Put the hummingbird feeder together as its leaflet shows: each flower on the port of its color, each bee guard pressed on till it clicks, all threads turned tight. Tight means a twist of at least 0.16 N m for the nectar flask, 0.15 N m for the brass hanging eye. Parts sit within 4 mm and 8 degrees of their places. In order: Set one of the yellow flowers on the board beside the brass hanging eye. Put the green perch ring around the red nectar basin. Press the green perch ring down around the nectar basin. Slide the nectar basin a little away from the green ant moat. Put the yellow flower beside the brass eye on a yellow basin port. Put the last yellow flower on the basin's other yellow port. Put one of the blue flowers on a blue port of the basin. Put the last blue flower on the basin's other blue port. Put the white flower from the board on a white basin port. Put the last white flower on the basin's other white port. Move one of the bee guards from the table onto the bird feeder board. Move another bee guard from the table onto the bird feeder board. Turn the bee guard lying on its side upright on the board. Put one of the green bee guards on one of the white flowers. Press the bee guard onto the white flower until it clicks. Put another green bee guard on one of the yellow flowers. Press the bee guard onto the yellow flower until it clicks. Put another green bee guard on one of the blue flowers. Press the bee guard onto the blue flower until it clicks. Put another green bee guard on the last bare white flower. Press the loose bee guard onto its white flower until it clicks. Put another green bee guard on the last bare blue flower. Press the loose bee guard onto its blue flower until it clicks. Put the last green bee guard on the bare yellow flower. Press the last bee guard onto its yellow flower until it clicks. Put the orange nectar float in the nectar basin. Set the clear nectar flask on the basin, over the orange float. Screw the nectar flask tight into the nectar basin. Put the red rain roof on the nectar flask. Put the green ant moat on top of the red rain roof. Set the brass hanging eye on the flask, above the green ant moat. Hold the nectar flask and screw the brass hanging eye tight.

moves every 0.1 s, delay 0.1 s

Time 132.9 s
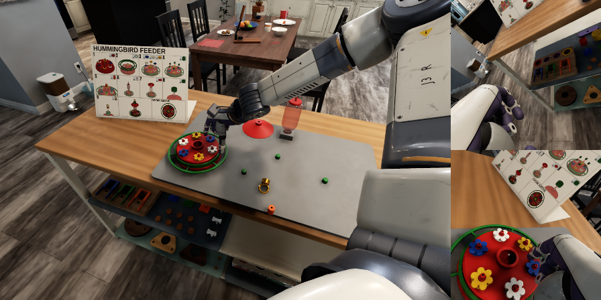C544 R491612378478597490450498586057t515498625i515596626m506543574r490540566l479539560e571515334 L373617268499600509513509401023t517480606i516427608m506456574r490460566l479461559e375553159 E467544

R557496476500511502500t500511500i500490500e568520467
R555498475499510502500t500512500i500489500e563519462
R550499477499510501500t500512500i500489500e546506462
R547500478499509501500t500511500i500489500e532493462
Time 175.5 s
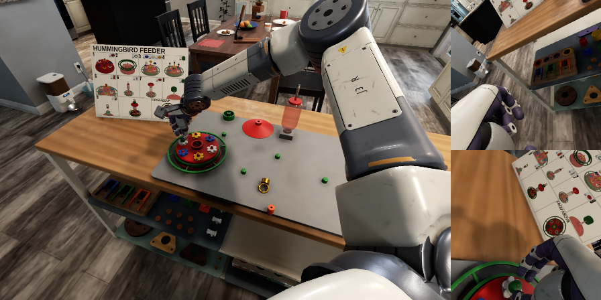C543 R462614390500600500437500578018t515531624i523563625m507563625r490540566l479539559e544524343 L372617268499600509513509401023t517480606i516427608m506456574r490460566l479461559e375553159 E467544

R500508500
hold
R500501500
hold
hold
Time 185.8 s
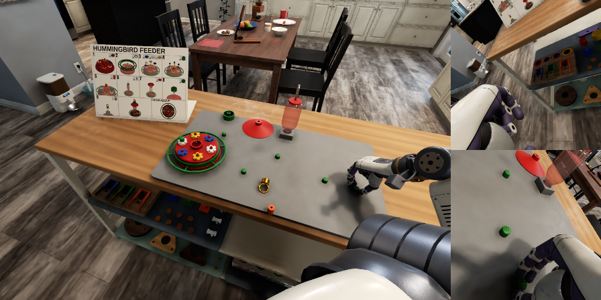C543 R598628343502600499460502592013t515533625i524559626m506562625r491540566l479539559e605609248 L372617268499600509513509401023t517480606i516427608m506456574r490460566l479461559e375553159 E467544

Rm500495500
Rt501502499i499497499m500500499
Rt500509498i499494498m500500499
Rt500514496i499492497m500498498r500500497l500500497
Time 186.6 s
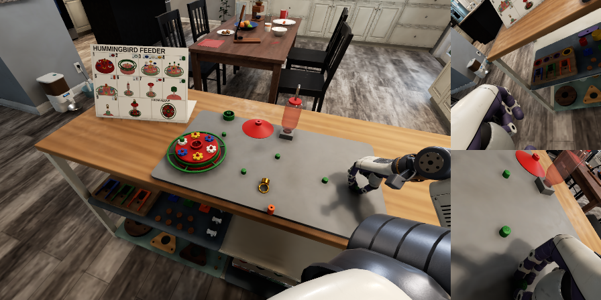C543 R598628343501600499460502592009t514534624i524557626m507559625r491540563l479539557e605609248 L372617268499600509513509401023t517480606i516427608m506456574r490460566l479461559e375553159 E467544

R467483514500499500500r500500497l500500498
R451483522t502510497r500501497l500500498
R443484525501498500500i498493498m499496498l500501498
R440484526t502511497r500501497l500501498
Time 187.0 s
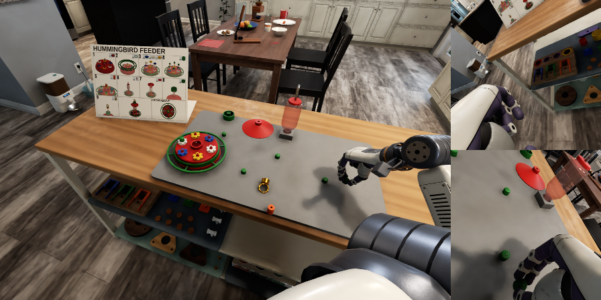C543 R587621348502600499460502591009t514534624i524557626m507559625r490540560l479540554e607608255 L372617268499600509513509401023t517480606i516427608m506456574r490460566l479461559e375553159 E467544

R439485526500498501500l500501498
R439485526r500501498
R439487526500498501500t502512496m500496498l500501499e504480556
R438488526t502513496i499492497m500495498r499501499l500501499
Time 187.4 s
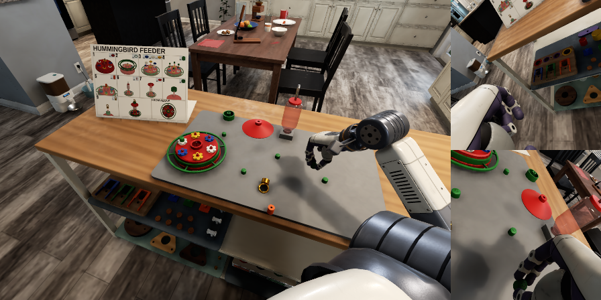C543 R564616358501600499458502591009t514534624i524557626m506559625r490541557l478541552e609605274 L372617268499600509513509401023t517480606i516427608m506456574r490460566l479461559e375553159 E467544

R439489526501498501500r499501499
R442490525
R446491523i498492497
R451493521500499501500
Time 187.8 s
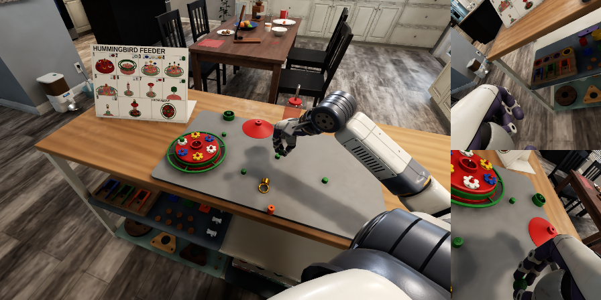C543 R538611370501600499456501590008t514534624i525556626m506558625r490543556l478542551e608591302 L372617268499600509513509401023t517480606i516427608m506456574r490460566l479461559e375553159 E467544

R454494521e476487544
R454495521e459515538
R451496521501498501500e446531534
R445497523e439528534
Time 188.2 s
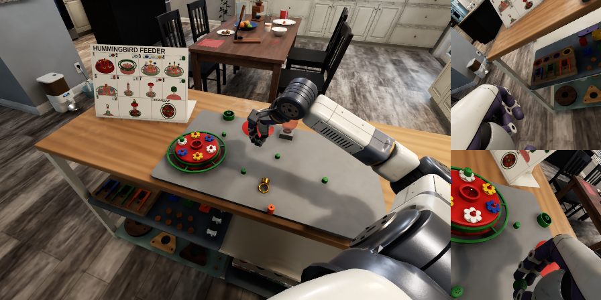C543 R520609378501600499455501589008t514534624i525556626m506559625r490543556l478542551e594592318 L372617268499600509513509401023t517480606i516427608m506456574r490460566l479461559e374553159 E467544

R440498525501498501500
R437500526
R437502526501498500500
R437506526501498500500
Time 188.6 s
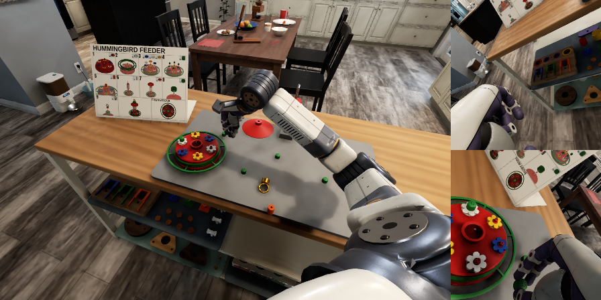C543 R501608386500600499453501588008t514534624i525556626m506559625r490543556l478542551e576597328 L372617268499600509513509401023t517480606i516427608m506456574r490460566l479461559e375553159 E467544

R441509526
R448513522500499501500
R460512517
R478509509501499501500
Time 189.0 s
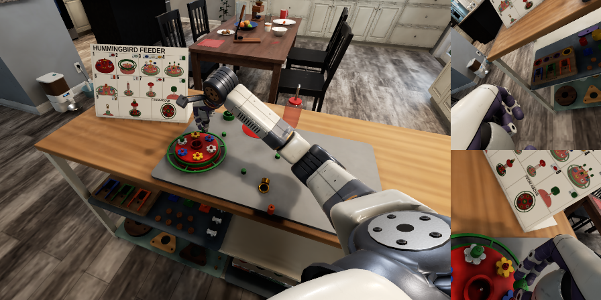C543 R478611396501600499451501587008t514534624i525556626m506559625r490543556l478542551e554597335 L372617268499600509513509401023t517480606i516427608m506456574r490460566l479461559e375553159 E467544

R493504504
hold
hold
R499503500
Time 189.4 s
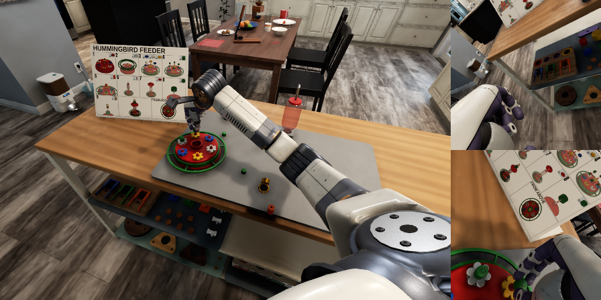C543 R472613399500600500450500587008t514534624i525556626m506559625r490543556l478542551e548597336 L372617268499600509513509401023t517480606i516427608m506456574r490460566l479461559e375553159 E467544

R498506501
R498510500
R500511500
R500509500
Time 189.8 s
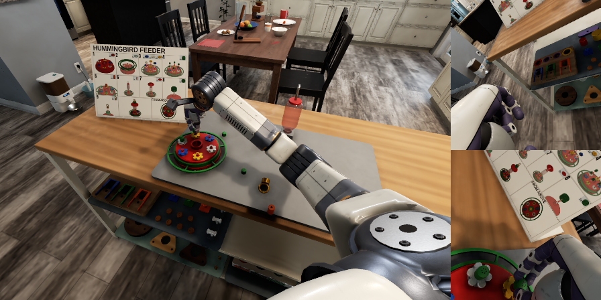C543 R472615399500600500450500587008t514534624i525556626m506559625r490543556l478542551e548598335 L372617268499600509513509401023t517480606i516427608m506456574r490460566l479461559e375553159 E467544

hold
hold
hold
R500500500t501510497i498494498m500496498
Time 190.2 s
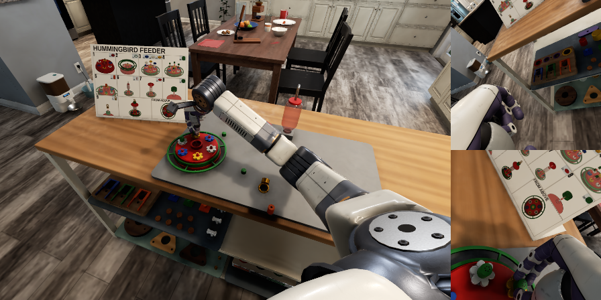C543 R472617399500600500450500587008t514534624i525556626m506558625r490543556l478542551e548599335 L372617268499600509513509401023t517480606i516427608m506456574r490460566l479461559e375553159 E467544

R500498500t500503499i499498499m500499499
R500496500t500499500i500501500m500501500
R500495500t500497500i500503500m500503500
Rt500497500i500504500m500504500
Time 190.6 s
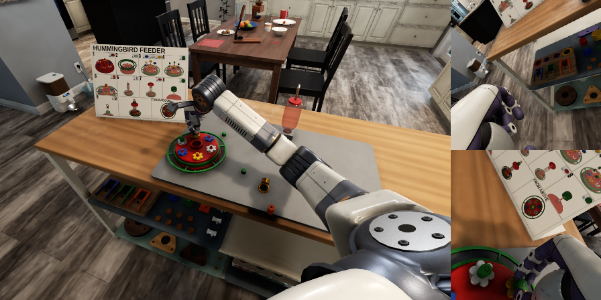C543 R472616399500600500451500587010t514533624i524557626m506559625r490543556l478542551e548598335 L372617268499600509513509401023t517480606i516427608m506456574r490460566l479461559e375553159 E467544

hold
Ri500505500m500501500r500499502l500499501
Rt501500500i500503500r500499504l501498503
Rm500500501l501498506
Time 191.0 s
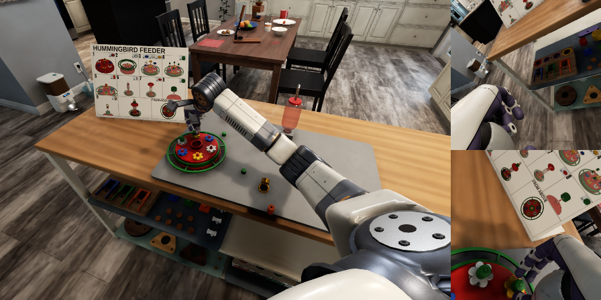C543 R472615399500600500450500587017t514530624i524561626m506563625r490542556l478542551e548598335 L372617268499600509513509401023t517480606i516427608m506456574r490460566l479461559e375553159 E467544

Rt501505500i499494500m501497501r500499509l501498508
Rm500496500
Rt500505500i499493500m500495500
Rt500504500i500493499m500495500
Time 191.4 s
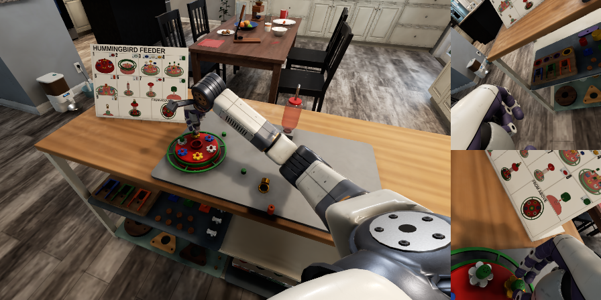C543 R472615399500600500450500587011t515534624i524559626m506560625r490540565l479539559e548598335 L372617268499600509513509401023t517480606i516427608m506456574r490460566l479461559e375553159 E467544

Rt500499500i500498499m500495500
Rt500501499i500497499m500499499
Rt501509497i499496498m500497498r500500499l500500499
Rr500500497l500500498
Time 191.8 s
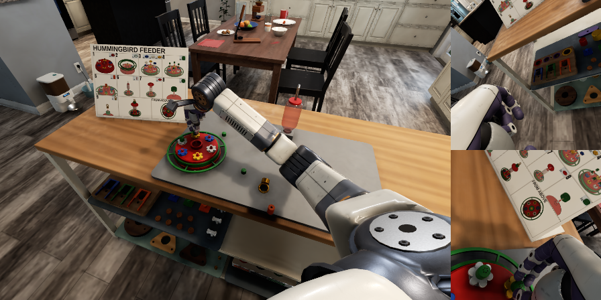C543 R472615399500600500451500587008t515534625i524556626m506557626r490541566l479539560e548598335 L372617268499600509513509401023t517480606i516427608m506456574r490460566l479461559e375553159 E467544

R501501500t501508498i499496499l501500497
R501503500t501505499m500496498r500500497
R500506500l501501498
R500509500l500501499
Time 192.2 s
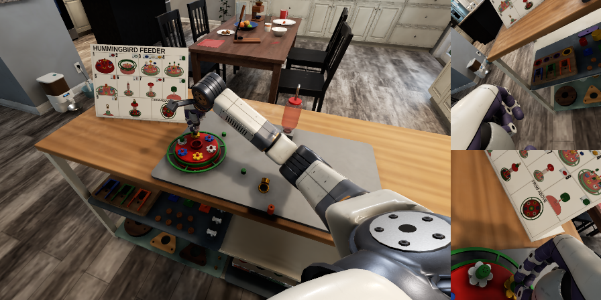C543 R472615399500600501450499587002t515539623i524554625m506557625r490540563l479539557e548598335 L372617268499600509513509401023t517480606i516427608m506456574r490460566l479461559e375553159 E467544

R500511500
R500514500
R500515500
hold
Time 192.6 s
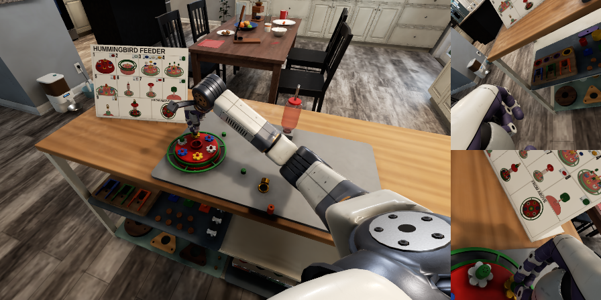C543 R472616399499600501451498587002t515538623i524553625m506557625r490541562l479540556e548599335 L372617268499600509513509401023t517480606i516427608m506456574r490460566l479461559e374553160 E467544

hold
hold
R500507500t500502500m500499500
R500501500t500501500i500501500m500500501
R500500500t500498500i500502500m500502500
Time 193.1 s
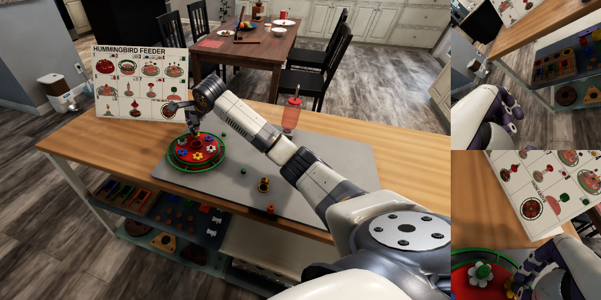C543 R472615400499600501451498587002t515538623i524553625m506557625r490541562l479540556e548599336 L372617268499600509513509401023t517480606i516427608m506456574r490460566l479461559e374553160 E467544

R500502500t500495500i500504500m500504500
R500505500t500495500i500505500m500505499
R500507500
R500506501t500497500i500503500
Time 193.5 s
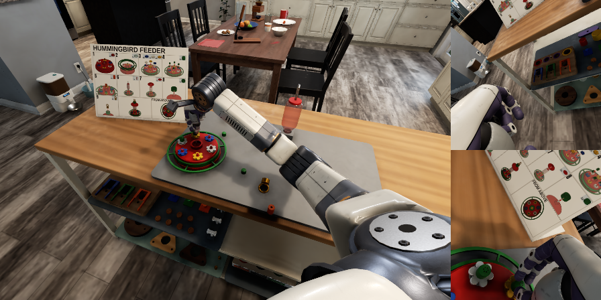C543 R472615399500600500450500587009t515535623i523556625m506561625r490541562l479540556e548598335 L372616268499600509513509401023t517480606i516427608m506456574r490460566l479461559e375553159 E467544

Ri500501500
hold
R500500500
hold
Rt500502501i500501500m500497501r500500504l500499503
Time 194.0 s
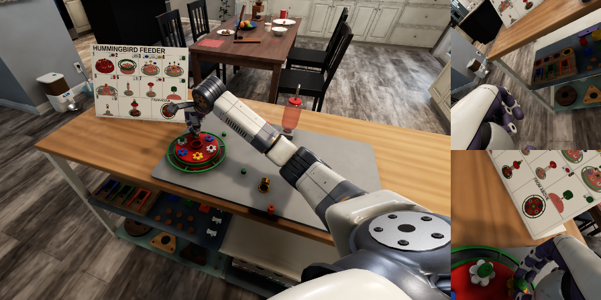C543 R472617399500600500450500587014t515532624i524560625m506562625r490541562l479540556e548599335 L372616268499600509513509401023t517480606i516427608m506456574r490460566l479461559e375553159 E467544

hold
Rt500503500m500496500
Rt500498500m500495500
Ri500501500m500497500
Rt501506499i500499500m500498499r500500499
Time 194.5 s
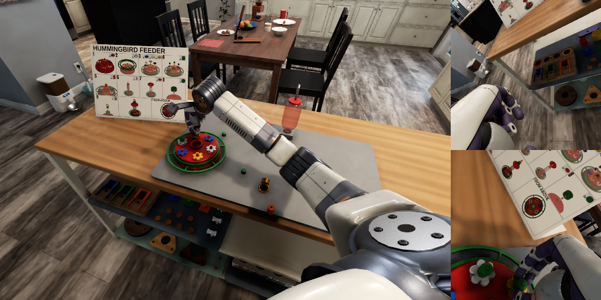C543 R472617399500600500451500587014t515531624i524561625m507558626r490540566l478539559e548599334 L372617268499600509513509401023t517480606i516427608m506456574r490460566l479461559e375553159 E467544

Rt501510498i499497499m499497498r500500497l501501498
hold
R500499500r500500497l501501497
R500497500t501508498i500497499m500496498r500500497
Rt501510497i500496499m500495498l500500498
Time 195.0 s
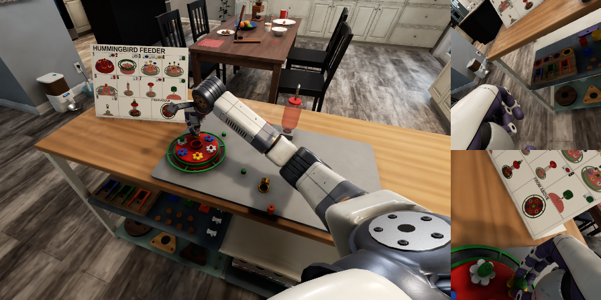C543 R472617399500600500450500587010t515534624i523560625m506558625r490541563l479540557e548599335 L372616268499600509513509401023t517480606i516427608m506456574r490460566l479461559e375553159 E467544

R500497500t501511497r500500497l500500498
Rt501512496i499495498m500494497l500500498
Rt501513496i499494498m500494497r500501497l500501498
Rt501515495i499493498m500493497r500501497l500501498
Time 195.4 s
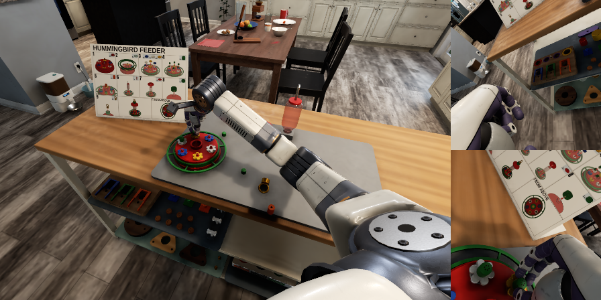C543 R472617399500600500450500587009t515535624i524560625m506558625r490540560l479540554e549599335 L372617268499600509513509401023t517480606i516427608m506456574r490460566l479461559e375553159 E467544

Rl500501498
R500496500r500501498l500501498
R500494500i498493498
hold
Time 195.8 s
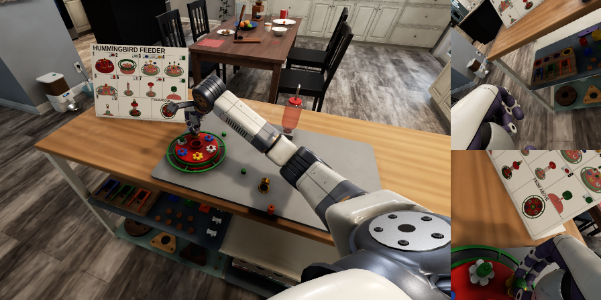C544 R472616399500600500450500587008t515535624i524559625m506557625r490542557l478542552e548598335 L372617268499600509513509401023t517480606i516427608m506456574r490460566l479461559e375553159 E467544

Rr500501499
hold
hold
R500501500t501508498i499497499m500497499
R500503500t501500500i500499500m500499500
